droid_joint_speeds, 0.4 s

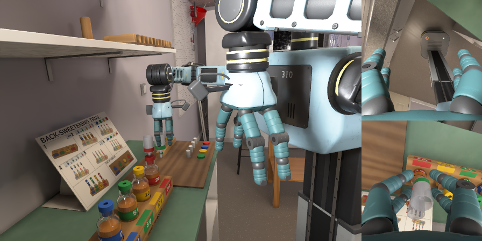R joints 89 68 -84 126 -87 95 164, 384 -240 227, -1 -1 -100, 28 96 -1, 24, tips 18 -20 131, 19 20 131, -19 23 132, -19 -23 132. L joints 115 64 -88 131 -65 101 -20, 331 200 331, 0 0 -100, 0 -100 0, 112, tips 19 66 131, 19 -66 131, -19 -66 131, -19 66 131. Torso joints 831. Base. Camera 517 514 485, -24 -94 -25, -96 26 -6

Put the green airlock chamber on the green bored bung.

[0.04, -0.87, 0.00, -0.82, -0.04, 0.06, -0.09, 0.78, 0.000, 0.000, 0.000, 0.000, 0.000, 0.000, 0.000, -0.006, -0.004, 0.000, 0.005, -0.002, 0.00, 0.00, 0.00, 0.01, 0.00, 0.00, 0.00, 0.00, 0.000, 0.000, 0.000, 0.000, 0.000, 0.000, 0.000, 0.000, 0.000, 0.000, 0.000, 0.000, 0.000, 0.000, 0.000, 0.000]
